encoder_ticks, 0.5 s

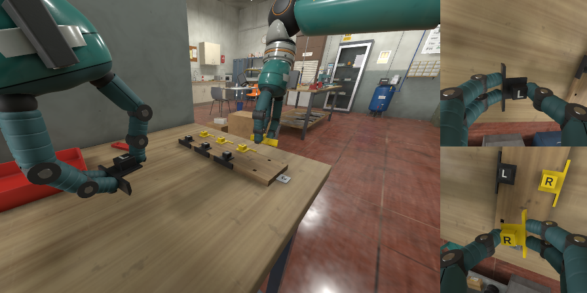R joints 87 38 -61 68 -83 97 -100, 523 -92 938, -23 16 -96, 81 -51 -28, 24, tips 0 -20 145, 12 21 146, -12 21 146. L joints 78 61 -57 138 -103 89 59, 356 114 965, 23 -14 -96, 81 -53 27, 24, tips 0 21 145, 12 -20 146, -12 -20 147. Torso joints 471. Base. Head 0 24. Camera 200 0 1056, 91 0 -41, 0 -100 0
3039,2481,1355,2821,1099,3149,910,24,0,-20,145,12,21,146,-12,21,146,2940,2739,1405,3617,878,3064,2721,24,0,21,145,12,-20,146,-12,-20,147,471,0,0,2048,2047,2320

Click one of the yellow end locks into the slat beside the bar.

3039,2480,1355,2819,1099,3149,910,10,0,-7,140,12,10,143,-12,9,142,2940,2739,1405,3616,878,3065,2726,9,0,7,140,12,-8,143,-12,-9,143,471,-1,8,2083,2045,2320
